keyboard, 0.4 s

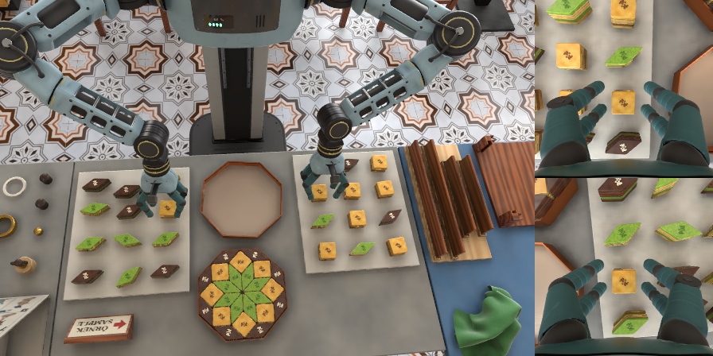R -211 976 346, 0 92 -39, -100 0 -1, 51, tips 19 -34 131, 19 34 131, -19 34 131, -19 -34 131. L 201 971 404, 3 92 -39, -100 0 -8, 51, tips 19 34 131, 19 -33 131, -19 -33 131, -19 33 131. Base. Camera 1808, 5 91 41, 100 -6 0

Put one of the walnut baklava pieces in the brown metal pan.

R> f18 s1 x1
